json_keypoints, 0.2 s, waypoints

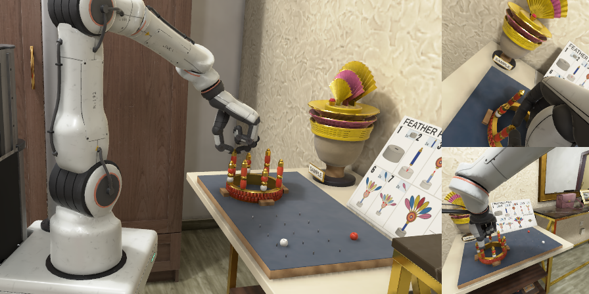R 362 400 124, 0 1 -100, 97 25 0, 0, tips 23 50 155, 27 78 158, 9 64 99, -14 59 88, -31 58 79. Camera 378 -963 527, -4 96 -27, 100 6 6
{"arm": {"points": [361.9, 399.1, 243.8, 351.8, 397.6, 123.8, 371.2, 402.6, 123.8], "thumb": [23.2, 50.3, 155.3], "index": [26.6, 78.4, 157.5], "middle": [9.4, 63.5, 99.1], "ring": [-14.1, 58.9, 88.0], "little": [-31.0, 58.1, 79.2]}}

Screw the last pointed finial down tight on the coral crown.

{"arm": {"points": [361.4, 400.2, 243.5, 350.2, 398.4, 123.5, 371.9, 404.0, 123.5], "thumb": [25.2, 47.3, 155.3], "index": [25.6, 82.4, 157.5], "middle": [9.4, 63.5, 98.3], "ring": [-14.2, 58.8, 88.2], "little": [-30.6, 58.2, 79.3]}}
